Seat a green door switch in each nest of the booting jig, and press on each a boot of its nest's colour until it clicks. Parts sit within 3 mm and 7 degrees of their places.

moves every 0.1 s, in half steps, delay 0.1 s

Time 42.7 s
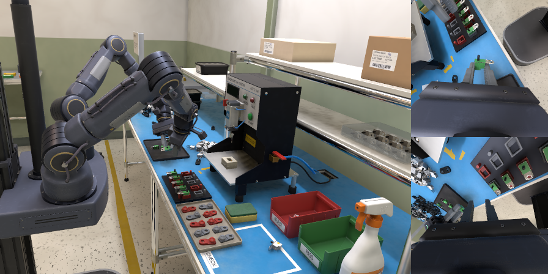C519 R476627560483588545475540412026e472534468 L466636587523574437407535508021e401533615

R485496547530432467500 L527488437458446544500
R488496534523452475500 L518490454468460534500
R492498516515472483500 L509494473480478520500
R495498506507486492500 L505496486492490509500
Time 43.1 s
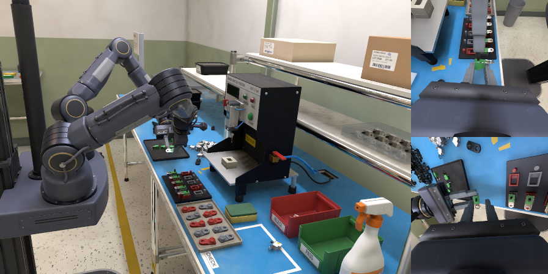C519 R473626570480582553527557422026e479544467 L472634574527563427406501466021e408535614

L501498494
R499500498
hold
hold
R498502501
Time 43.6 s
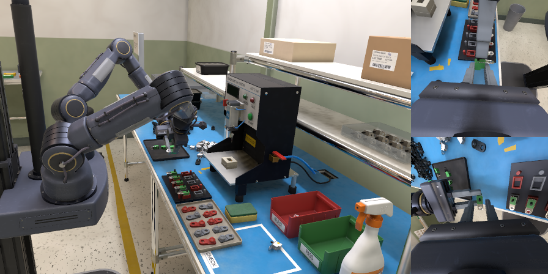C519 R473626570480582554529557423026e479545468 L472634574527563427406500465021e408535614

R497508502
R496514508501498502500
R494518512
R494516509500500500500 L499498498
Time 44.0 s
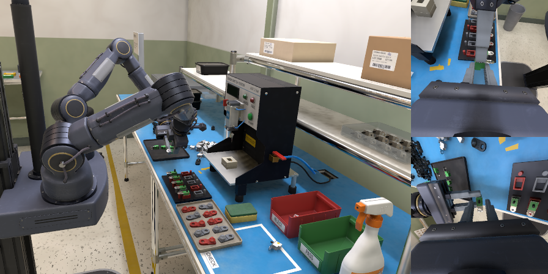C519 R473630572479582554529558424026e481548470 L472634574527563427406500465021e408535614

R494510505500500500474
R496504501500500500500
hold
hold
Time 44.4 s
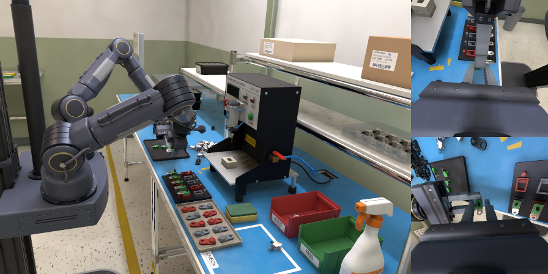C519 R472631573479582554529558424017e481548471 L472634574527563427406500465021e408535614

R499500498
hold
L499498498500500500510
L499498498500500500509
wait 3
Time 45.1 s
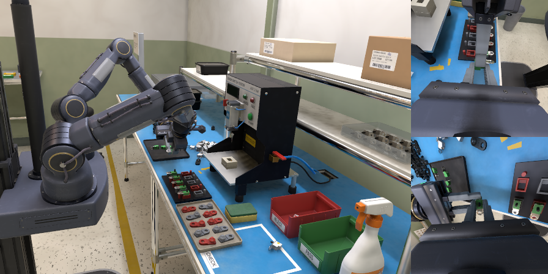C519 R472631573479582554529558424015e481548471 L472634574527563427406500465025e408535614

hold
L497496500
L495492506
R500498497498504501500 L489486518503502498500
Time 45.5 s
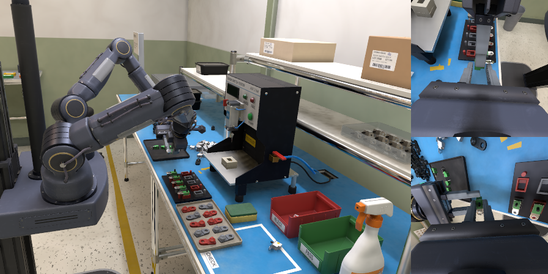C519 R472631573479582554529558423015e481548471 L472634574527563427406500465030e408535614

R502498496493516508500 L479482539513510490500
R504500492485532517500 L468486557527522482500
R507500490477552525500 L456500571542540476500
R512500486470570533500 L448512577554556469483
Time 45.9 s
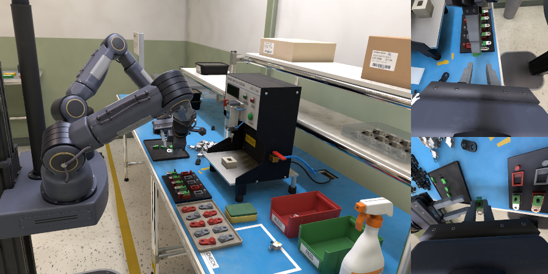C519 R473631572480584550509553416015e479546473 L466631584525570433403513478030e402531613

R513500485467582535500 L443518584561566468500
R512502483465586534500 L443520586562574473500
R512504483466586531500 L443522586558578481500
R515506483467590530500 L442528589558582486500
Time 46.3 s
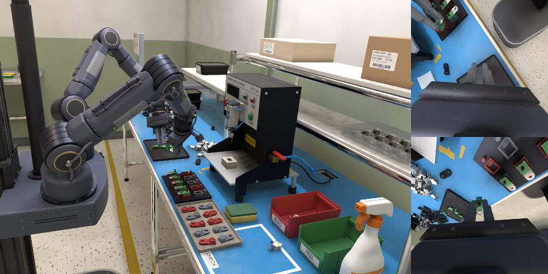C519 R476632568486592538437521425015e470535483 L453636606513592463418531547013e395524610

R514510482469590526500 L443534586554582494500
R514510482471592522500 L446538584548580501500
R514510482472594519500 L456534568538568504500
R514510482472596516500e454486552 L466526548529550505500
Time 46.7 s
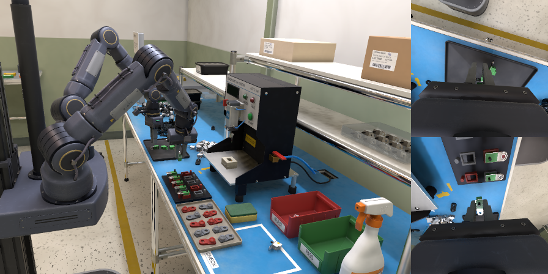C519 R479634565490596527403497475015e464531490 L443643623504599490456511589013e395524609

R512510483474596512500e453492554 L479514526518530504500
R514508482476598511500e456496551 L490504510508512504500
R514508482478596507500
R514510482480596503500
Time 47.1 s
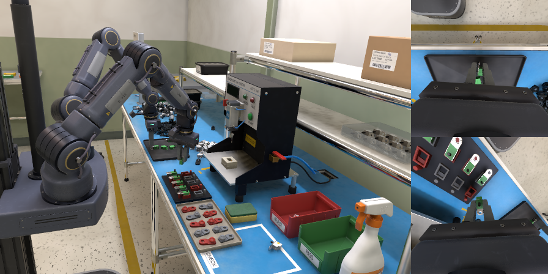C519 R483637561496599512417490555015e452529504 L439646628500600500473500596013e396524609

R511510484480590500500
R510506487486576498500
R507504490490550497500
R504502492494530499500
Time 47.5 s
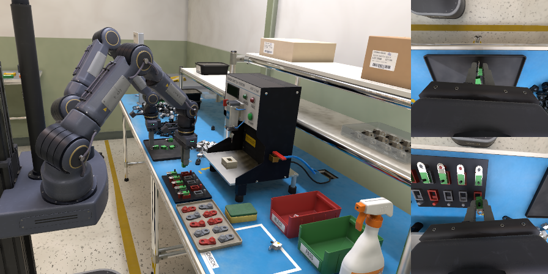C519 R485639559500600501459499591015e445531512 L439646628500600500473500596013e397524609

R502500496497514500500
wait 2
R498498497
R498500497 L499498498500502500500
R499506498 L500502500500504500500
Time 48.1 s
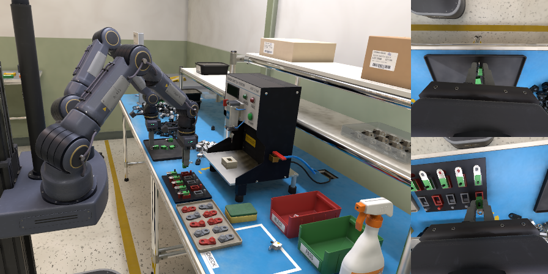C519 R486639558500600500465500594015e445531513 L439646628500600500473500596013e397524609

R499514498 L500506500502506499500
R499522498 L499512498502506499500
R500528497 L498516497500504500500
R500528497 L499520498
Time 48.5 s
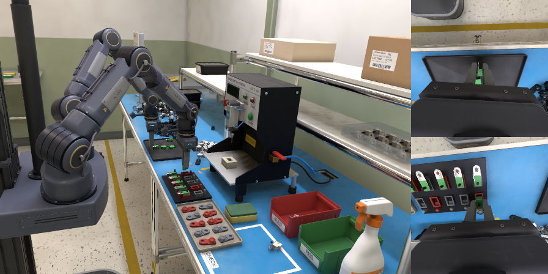C519 R485643559500600500465500594015e446534515 L439648629500600500477500597013e398526610

R499522498 L499518498
R498516497 L499514498
R498508497502500499511 L499508498500500500487
R498504497
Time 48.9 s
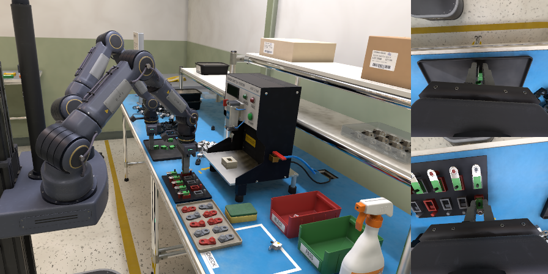C519 R486647559500600500465500594015e447536516 L439652629500600500477500597013e400528611

L499498498
hold
hold
hold
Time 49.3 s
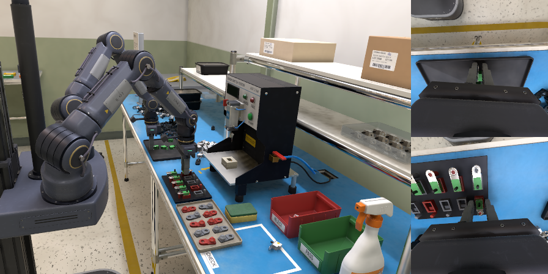C519 R485648558500600500465500594026e447536516 L439652629500600500477500597004e400528612

R499494498 L499496498
R499480498 L499484498
R499460498500498500500 L499470496499500498500
R497430500503486500500 L505458481495498496500
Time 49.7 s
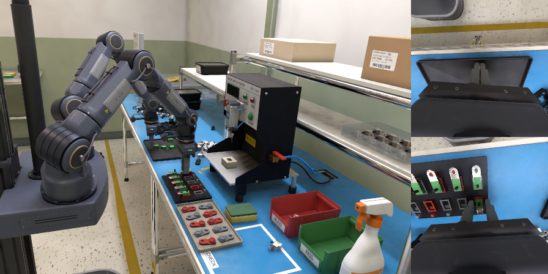C519 R486647559500600500465500594026e446535515 L439651629500600500477500597001e399527611

R496410501506468501500 L514452462486498495500
R492424503510444503500 L531460431472496489500
R488452507514424502500 L546472405458494484500
R487476510519412498500 L554476386451494485500e485522529
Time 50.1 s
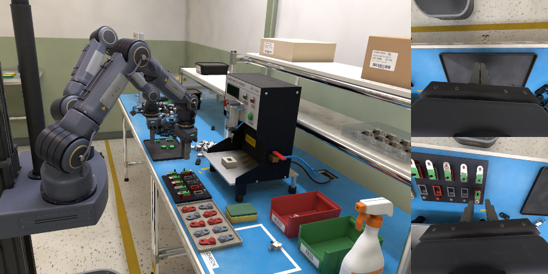C519 R485631559499600505443496582026e446526506 L443642620505599488476512596001e393524610

R486490511522404496500 L558474375447494483500
R486496511522402493500 L559472372443494481500
R484498509524402489500 L559468372443494481500
R486498511525406486500 L555470380447494483500
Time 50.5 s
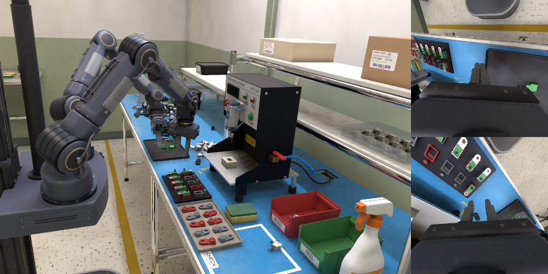C519 R482628562494598517403490523026e453525496 L455637594517586452475551582001e391530616

R484498509528406484500 L550472391451494485500
R484496509528406481500 L538478421462496489500
R484496509529406475500 L523484447475498494500
R484498509532408473500 L511492474488498497500
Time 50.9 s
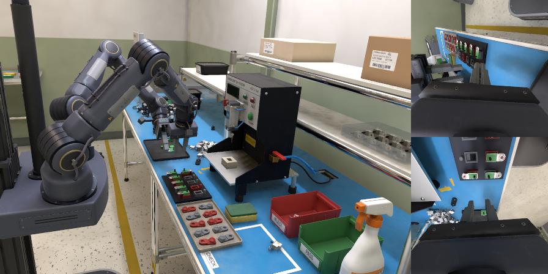C519 R478627565488594532417509445026e464529483 L466631571527560425479580557001e394542625

R487498510531412471500 L503498490
R487496510533412467500 L499498496499500498500
R484496509535412463500
R486496508533422465500e533536467
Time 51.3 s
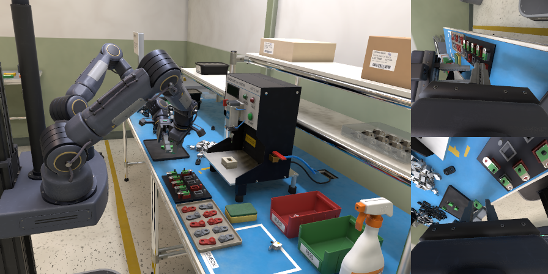C519 R476627568484589543467536413026e471535476 L467630569528557423480582554001e394543626

R486496508530432467500 L499500498
R489498506523450475500
R495498504513470485500
R497498500507486492500
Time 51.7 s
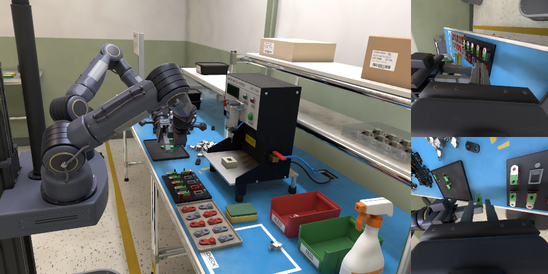C519 R473626570481583553522556420026e477541469 L467630569528557423480582554001e394543626

hold
hold
hold
R497502500
R497506502498502501500
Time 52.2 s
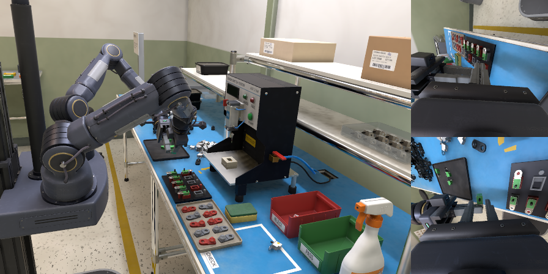C519 R473626570480582554529557423026e478543469 L467630569528557423480582554001e394543626

R496514508
R496520511498502501500
R494516509
R495510506500500500474
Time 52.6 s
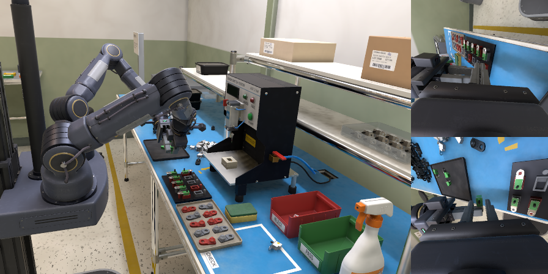C519 R472630572480582553527557422026e479544472 L467631569528557423480582554001e394543626

hold
hold
hold
hold
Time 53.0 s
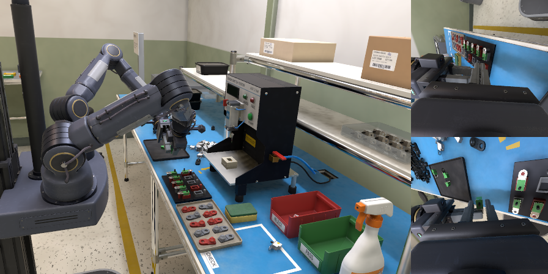C519 R472631573480582553527557422026e479545473 L467630569528557423480582554001e394543626

hold
L499498498500500500512
hold
hold
hold
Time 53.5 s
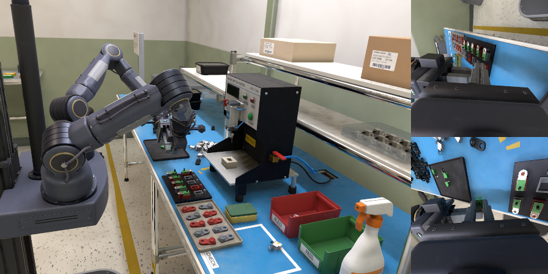C519 R472631573480582553527557422015e479545473 L467630569528557423480582554005e395543626

hold
hold
L499498498
L495492506
R500500497500504503500 L491486522503500500500
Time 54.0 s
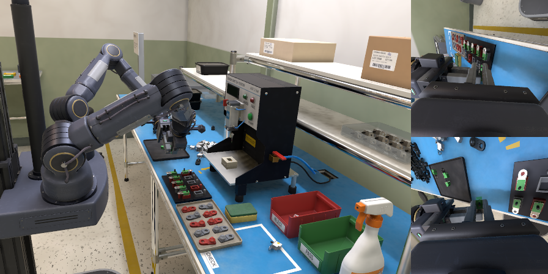C519 R472631573480582553527557422015e479545473 L467630569528557423480582554013e394543626

R502500493494516509500 L484488548512498506500
R506500488485532517500 L477494573522496513500
R511500482477552525500 L473508596536494521500
R515500476470570533500 L470524613548492526517
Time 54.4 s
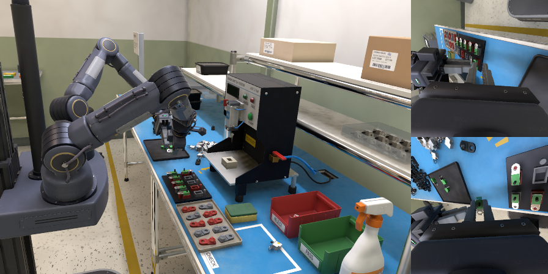C519 R473631571481584550507552415015e477543474 L463629582526568431474573563013e391536622

R518500474467582535500 L469536624555490529500
R518502474467584533500 L469540627557490529500
R518504474467586530500 L469546627559488528500
R518506471467590530500 L470550623558488526500
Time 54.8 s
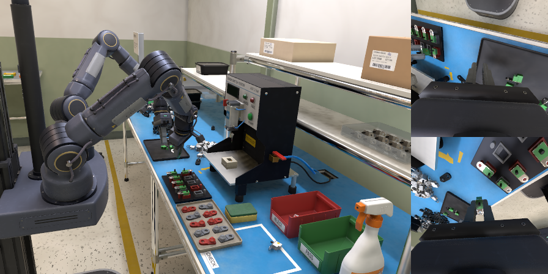C519 R478632565486592537436521426015e468533482 L456638614511595472454530584027e396528612

R518508471469592526500 L476542601549490521500
R518510474471592522500 L482530572535492513500
R517510472472594519500 L489516541520496507500
R518510471474594515500 L495506514510500503500
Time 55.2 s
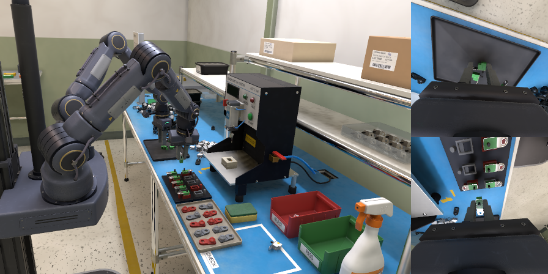C519 R481634560490596526403496477015e462529488 L452645630501600497448503585030e403528610

R518510471475596514500e459492549 L498502501504500502500
R517510472477596510500e460496550
R517510472476596505500e462500549
R518510471480594503500e464506548
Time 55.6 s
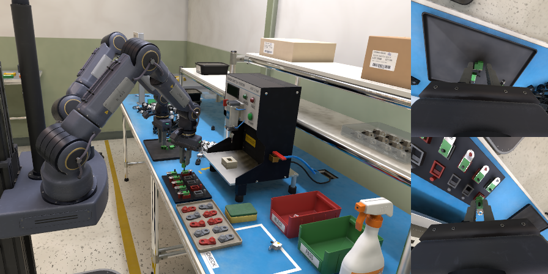C519 R485637554495599513413490549015e453527498 L452646631500600500448500585030e405529609

R516508475483588501500e468508544
R513506480486572498500e475510537
R508504484490548497500e482508526
R504502489496526498500 L499498498
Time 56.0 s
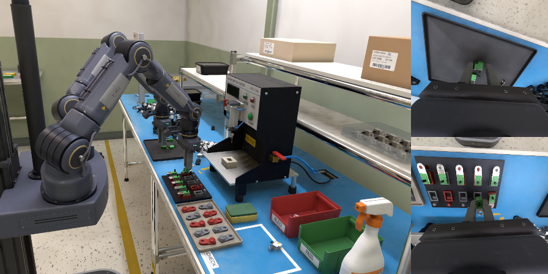C519 R489639549500600502457498590015e446528507 L452646631500600500448500585030e405528609

R501500494497512500500
hold
hold
hold
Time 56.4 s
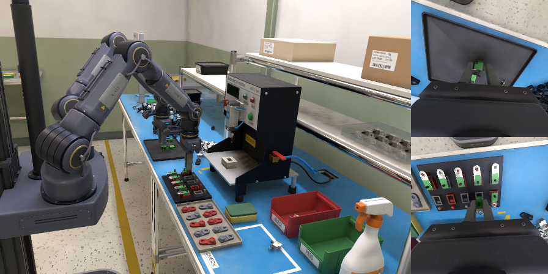C519 R489639549500600500465500594015e445528509 L452646631500600500448500585030e405528609

R500506497 L500502497500502500500
R500516497 L500506497
R499524498 L499512498500502500500
R499528498 L498516497
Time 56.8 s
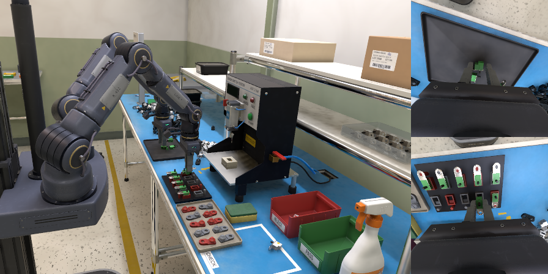C519 R489641549500600500465500594015e446529510 L453647631500600500448500586030e405529609

R499528498 L498520497
R499522498 L499518498
R499514498 L499514498e503512510
R498508497500500500511 L499506498502500499470
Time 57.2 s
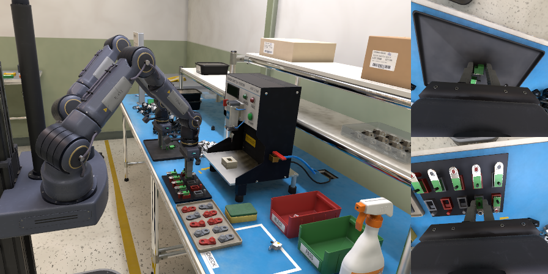C519 R489647549500600500465500594015e447533512 L452652631500600500449500586030e407531611

L500502497
hold
R500500497
hold
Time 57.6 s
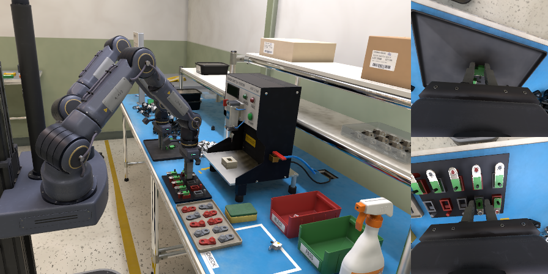C519 R489648549500600500465500594026e448533512 L452653631500600500449500586022e407532612

hold
R499496498 L499494498
R499482498 L499484498
R499460498503498500500 L499472496500502500500
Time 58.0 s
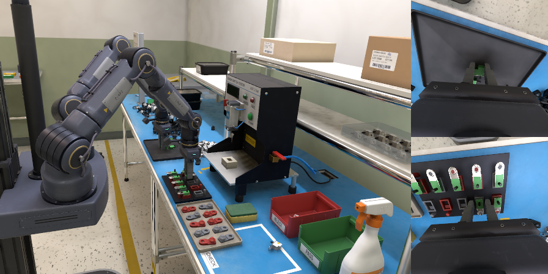C519 R489648549500600499465500594026e448533512 L452652631500600500449500586021e407532611

R496430501503486500500 L503460485496512498500
R492412503506468501500 L509454468488524494500
R488422511511444502500 L519464445479546489500
R485448517516424501500 L526478422473566481500
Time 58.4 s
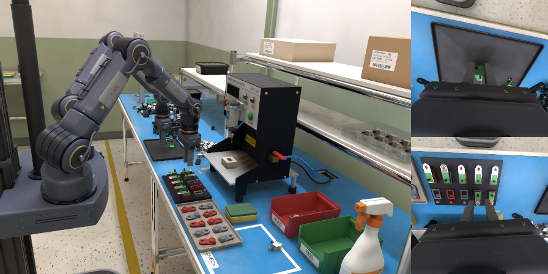C519 R488632550499600503449497586026e445526506 L454643627503600494462507592021e402528610

R485476519519412498500 L531486409468576471500
R483492521520406497500 L534484399467582463500
R480498520522402493500 L536482395468584454500
R480498520524404489500 L535482398471580449500
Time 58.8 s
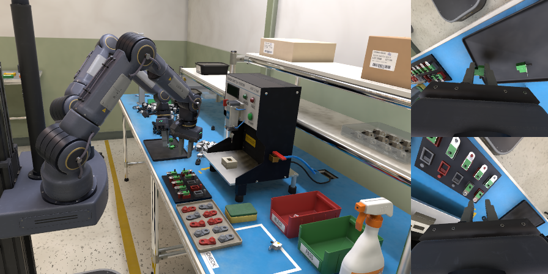C519 R485628555494599516406490533026e451523495 L461640606513593465524531592021e396532617

R480498520525404486500 L534480396474576439500
R480498520528404484500e536514465 L534480396476572435500
R481496522530406480500e536518465 L531480406479562436500
R481496522530408477500 L527482419482552441500
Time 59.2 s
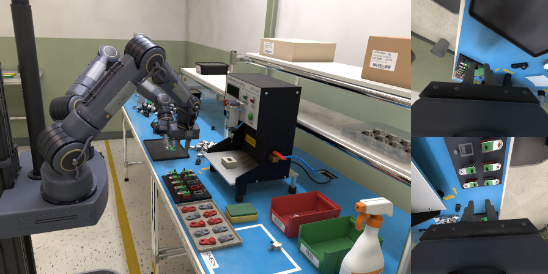C519 R480627561489595531412505452026e461526484 L469636582524572435584517551021e390550631

R482498519531410474500 L519488445490534457500
R482496519533408470500 L510492467495518474500
R480496520535410466500 L503496485
R480496520535414463500
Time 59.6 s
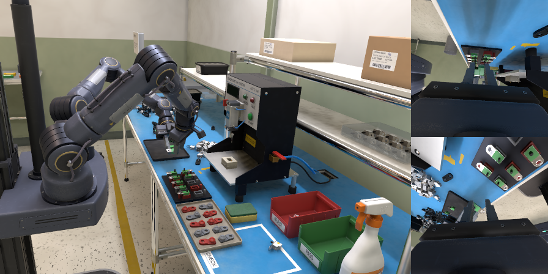C519 R477627565485590542457532415026e467531478 L472634574527562427594500535021e390558635

R482496519533420465500 L499498498500500500500
R485498517530430467500
R488498511523450475500
R492498506515470483500
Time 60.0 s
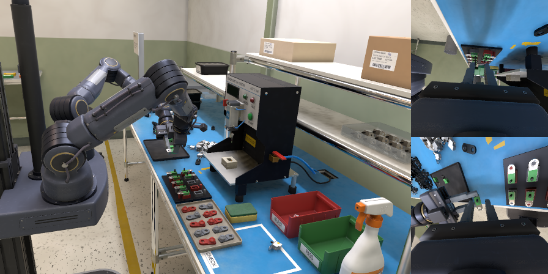C519 R474626569481583552519555419026e475539471 L472634574528562427594500535021e390559635

R496496501507488492500
hold
hold
R499500498
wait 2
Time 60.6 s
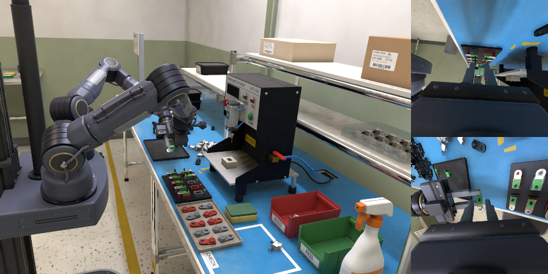C519 R473626570480582554529557423026e477541469 L472634574527562427594500535021e390559635

R497500500
R498504501500498500500
R498512507
R496518511
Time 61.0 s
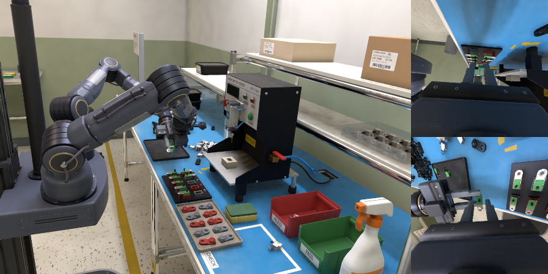C519 R473627570480582554529557423026e477542470 L472634574528562427594500535021e390559635

R494516509
R495512506500500500474
hold
hold
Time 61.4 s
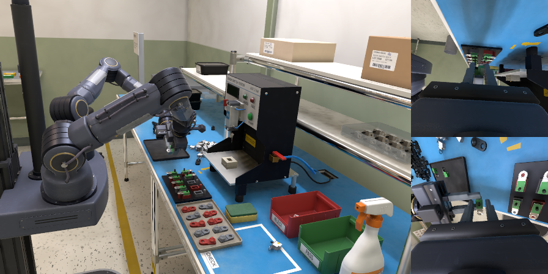C519 R472631573480582553529557423026e478544473 L472634574527562427594500535021e390559635

hold
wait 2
L499500498500500500510
L499500498500500500509
hold
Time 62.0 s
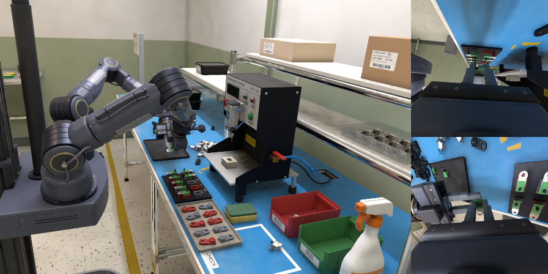C519 R472631573480582553529557423015e478544473 L472634574527562427594500535021e390559635

hold
hold
hold
L499496498
R500500497500502500500 L495490506
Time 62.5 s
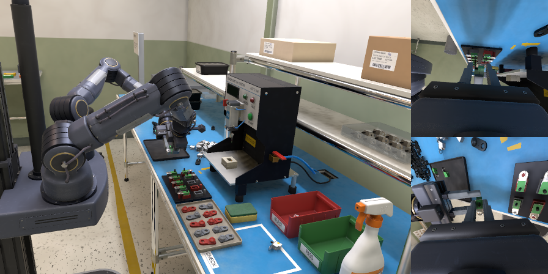C519 R472631573480582554529557423015e478544473 L472634574527562427594500535030e390559635

R499500496500504503500 L492486519503500500500
R503498490493516510500 L488484547512500506500
R508498484485532517500 L484490575523500510500
R513500475477552525500 L484506598538498517500e503446475
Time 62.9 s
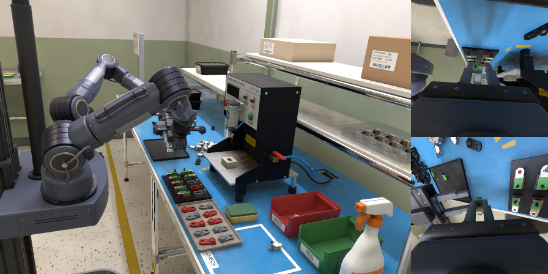C519 R473631571481584551514554417015e477542474 L470631585525570433594500535030e387552633

R517502467470570533500 L486522614551496521500e521446469
R522502463467580535500 L486534627559496525500
R522502463465584534500 L485540629561496527500
R522504463467590533500 L485542629561496527500
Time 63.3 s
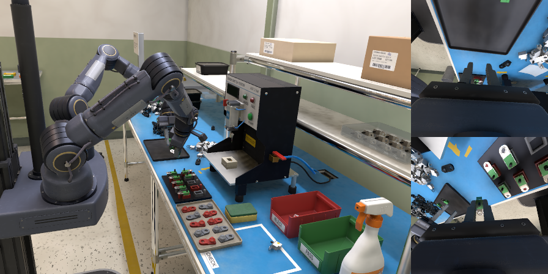C519 R478632564485590541452529417015e469533478 L467639612512594468592501538030e393542626

R521506461469590529500 L486540614554496522500
R521508461469590526500e461474537 L490530583541498514500
R522510463470592523500e461478542 L496518551527500509500
R522510463472594519500e464484542 L497508522514500505500
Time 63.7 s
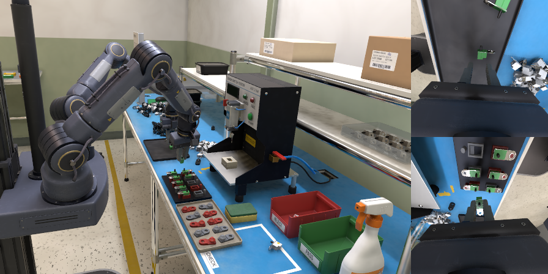C519 R483634556490595528406500466015e461527486 L465645631501600498592500540030e401541622

R521512459472596516500e466488541
R523510460475596514500e466494541
R523510460476598511500
R521510461478596507500
